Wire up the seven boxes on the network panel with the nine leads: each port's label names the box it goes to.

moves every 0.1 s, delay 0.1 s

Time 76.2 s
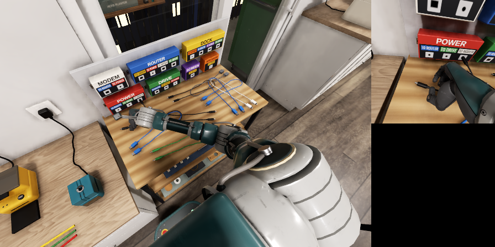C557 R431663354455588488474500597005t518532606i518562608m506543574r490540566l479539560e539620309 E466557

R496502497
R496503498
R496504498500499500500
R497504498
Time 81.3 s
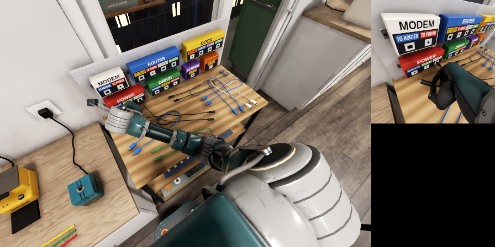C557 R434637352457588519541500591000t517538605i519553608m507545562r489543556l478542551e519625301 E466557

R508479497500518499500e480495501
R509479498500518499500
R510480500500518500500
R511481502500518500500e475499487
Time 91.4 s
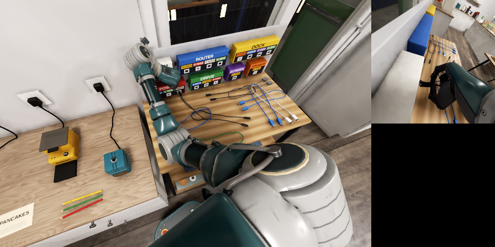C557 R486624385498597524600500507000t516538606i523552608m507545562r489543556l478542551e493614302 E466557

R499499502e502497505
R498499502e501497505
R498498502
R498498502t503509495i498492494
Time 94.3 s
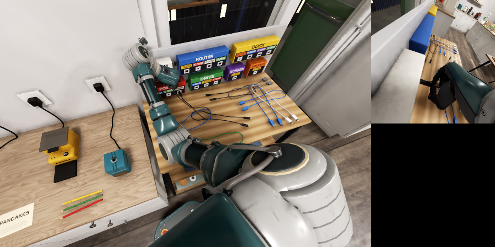C557 R484624384497597524600500510000t516537607i519553608m507544568r490542560l478541554e492614302 E466557

R499499498
hold
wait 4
R499499498
R499499499
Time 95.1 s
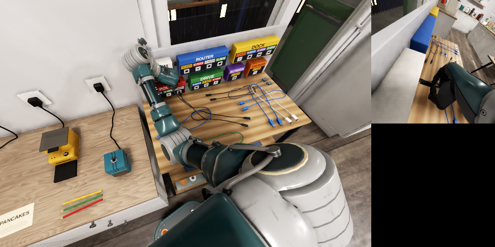C557 R484624384497597524599500512000t516537607i519553608m507544568r490542560l478541554e494615302 E466557

R499499500
R499499501
R499499501
R498499502500499500500e502498506
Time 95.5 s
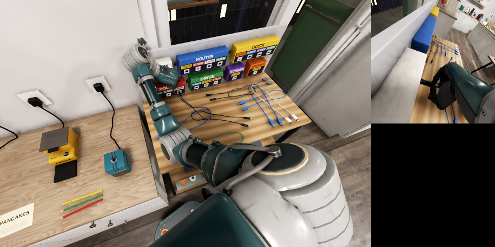C557 R484624385497597524599500512000t516537607i519553609m507544568r490542560l478541554e493614303 E466557

R498499503l501499501e503497507
R499499503500500500500e501497506
Rt502506497
R500499498i502493496
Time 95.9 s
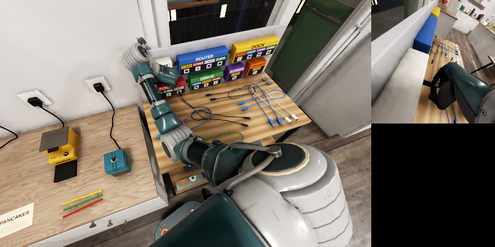C557 R483624386497597524599500512000t515538607i519553609m507544568r490541560l479540555e494613304 E466557

Rt503507496
Rt503508496i501492495
hold
hold
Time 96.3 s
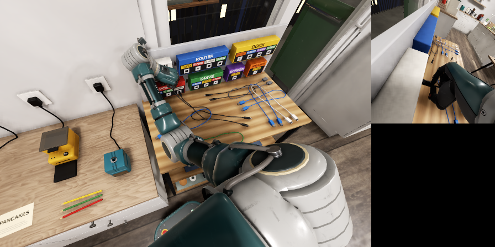C557 R483624386497597524599500512000t516538607i519553609m507544568r490541560l479540555e494614304 E466557

Rt503510495i502491494m500500499r500500499l500501499
R500498500i502490494
R500497500502499500500t503511494i502490493
R499495500505498501500i502489493m500500499r500500499e507503500
R499495500506497501500t504512493i502488492l501500499e510505500
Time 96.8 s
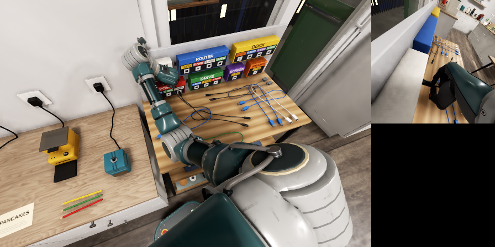C557 R483624386497597525599500513000t515538607i520553609m507544567r490541560l478541554e495614304 E466557

R498495501506497501500e510505500
R498495501506497501500t504513492i502487492m500500499r500501499e510505501
R498495501506497501500e509504501
R498495502505498501500t504515491i503486491m500500498r500501498l500501499e506502501
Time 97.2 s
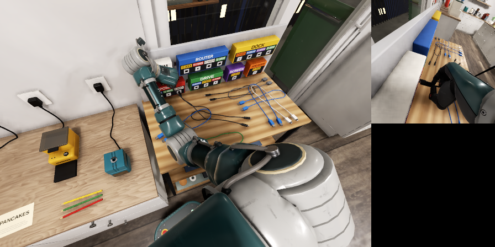C557 R483623386494594532599500517000t515538607i519553608m507544566r490542559l479541553e499617303 E466557

hold
Rt504516490i503485490
hold
Rt505517489i504484489m500501499l500500499
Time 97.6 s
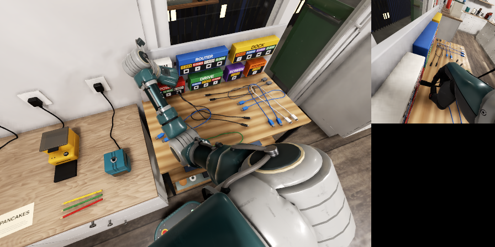C557 R483623387493593536598500518000t515538607i519553609m507545564r490543557l478542552e500618303 E466557

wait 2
R497497503t505519487i504482487r500501499
R496497505500501500500
R496496506t505520486i504481486
R496496506
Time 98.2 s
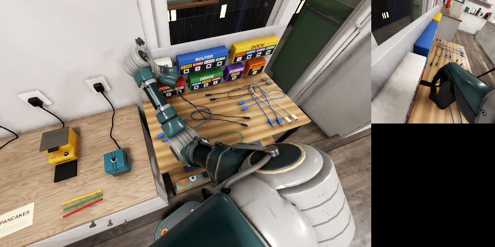C557 R482623387494594535599500517000t515538607i519553609m507545563r490543556l478542551e499617304 E466557

R496496507501499500500t506521485i505480485
R495497508501497500500
R495497510501495500500
R494497511501495501500t506522484i505479484
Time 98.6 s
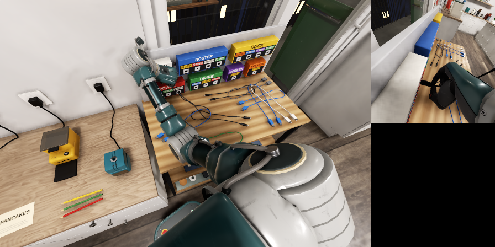C556 R482622389493594534598500520000t515539607i519553609m507545563r490543556l478542551e499617306 E466557

R494498511502496501500
hold
R494498512501498500500
hold
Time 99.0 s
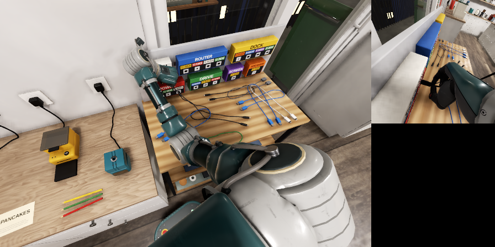C556 R481622389492594534597500523000t515539607i519553609m507545563r490543556l478542551e500617306 E466557

hold
R495498508t505519486i504481486m500500499
R496498505t505517488i504483488
R497497502t504516489i503484489
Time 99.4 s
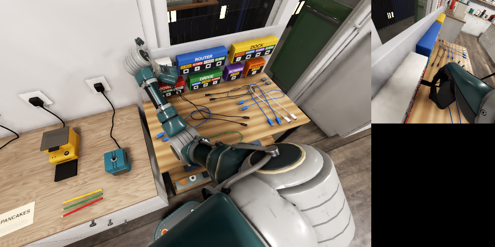C556 R482622389492594534597500523000t515539607i519553608m507545563r490543556l478542551e500617306 E466557

R498497499t504515490i503485490
R499497496t504514491i503486491
R500498494
R500497494t504514491
